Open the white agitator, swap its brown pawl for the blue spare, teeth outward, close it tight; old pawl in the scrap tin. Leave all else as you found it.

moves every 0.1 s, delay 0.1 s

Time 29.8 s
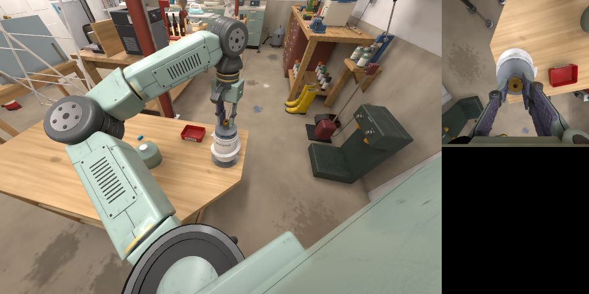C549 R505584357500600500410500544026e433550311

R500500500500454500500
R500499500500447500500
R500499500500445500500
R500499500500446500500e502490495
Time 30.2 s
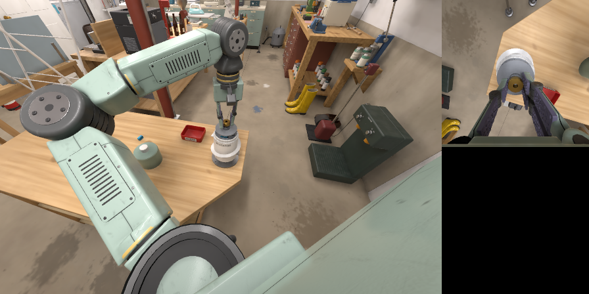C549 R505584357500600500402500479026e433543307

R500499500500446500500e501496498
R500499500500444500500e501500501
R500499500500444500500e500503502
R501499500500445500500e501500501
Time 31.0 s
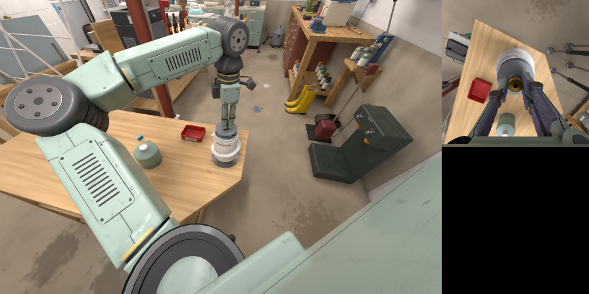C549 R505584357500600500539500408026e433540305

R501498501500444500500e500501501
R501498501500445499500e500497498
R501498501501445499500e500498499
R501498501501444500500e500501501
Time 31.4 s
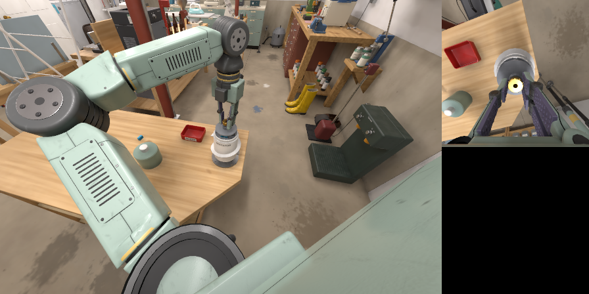C549 R505584357500600500590500457026e433539305

R501498501500445500500e500499500
R500498501500444500500e500501501
R500498501501445500500e501497498
R500498501501445500500e501498499
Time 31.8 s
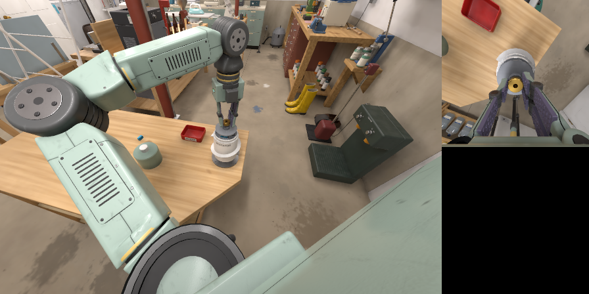C549 R505584357500600500592500538026e433540305

R500497501500444500500e501498500
R500497501500446500500e500501501
R500497501501454500500
R500497501501465500500e502491496
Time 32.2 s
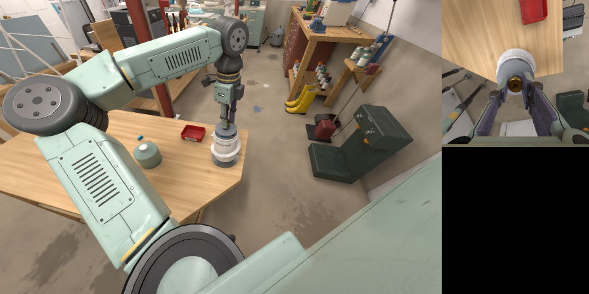C549 R505584357500600500535500594026e433539305

R500497501500481500500
hold
hold
R500500500500500500500
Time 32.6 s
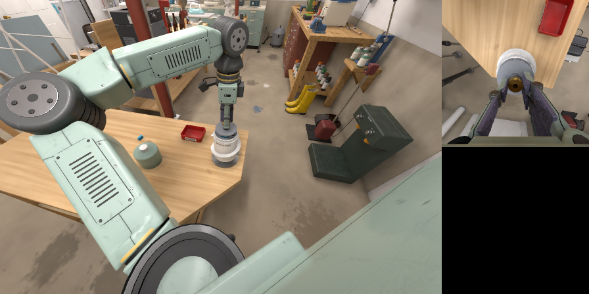C549 R505584357500600500503500600026e434537304

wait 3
R500500500500500500510
R500500500500500500508
hold
hold
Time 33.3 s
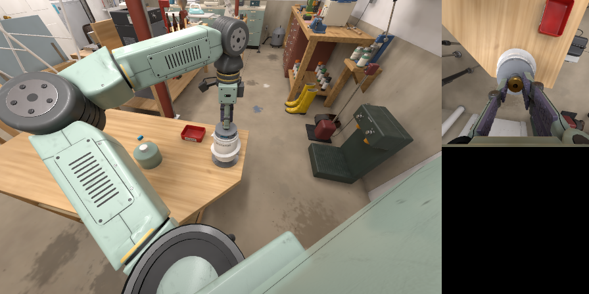C549 R505584357500600500503500600030e434537304

hold
R500499500500511500500
R500498501501526500500
R500498501501540500500
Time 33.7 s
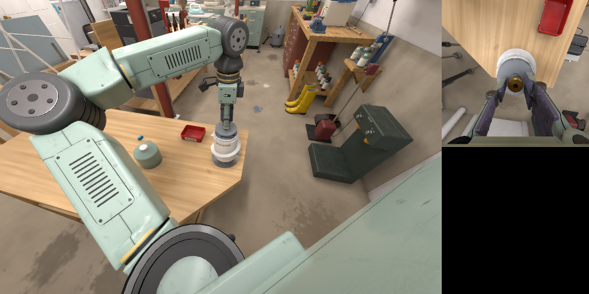C549 R505584357500600500509500600034e433538304

R500499500500549500500
R499501500500555501500e499524513
R500501500500555501500
R500501500500555500500e500506503
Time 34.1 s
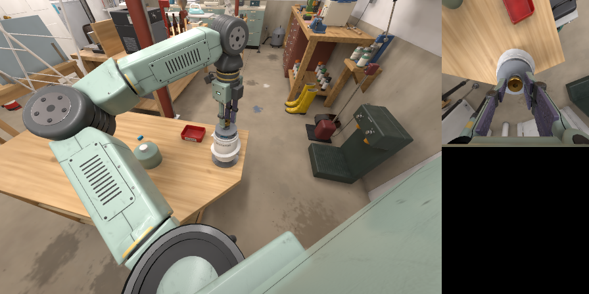C549 R505583357500600500571500570034e433546309

R500500500500555500500e500500500
R500499499500555500500e500498499
R500500500500555500500e501501501
R500500500500554501500e500498499
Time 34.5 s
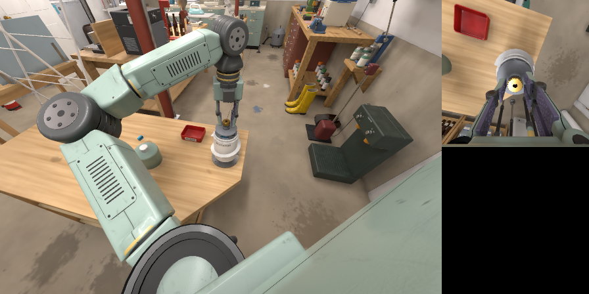C549 R505584357500600500600500494034e433548310

R500501500500556500500e500501501
R500500500500555500500e500498499
R500501500500555500500e500502501
R500500500500554500500e500500500
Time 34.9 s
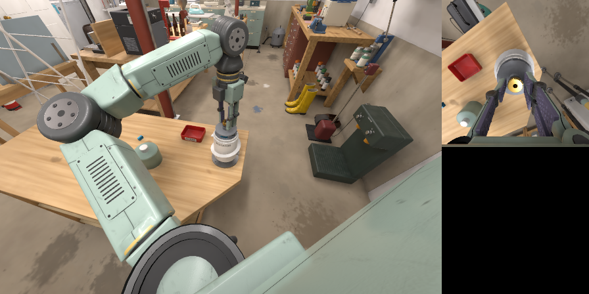C549 R505584357500600500555500416034e433548310

R500500500500556500500e500502501
R500500500500555500500e500499499
R500500500500555500500e500501500
R500500500500556500500e500498499
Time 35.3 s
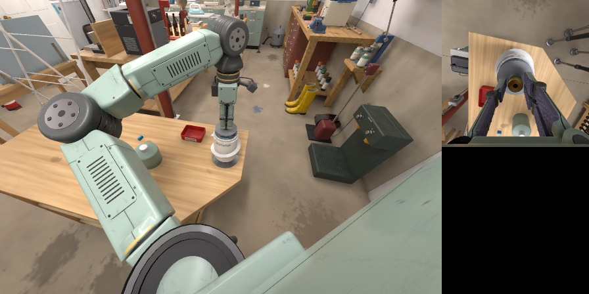C549 R505584357500600500475500403034e433548310

R500500500500556500500e500501501
R500500500500555500500e500499500
R500501500500555500500e500502501
R500501500500556500500e500499499
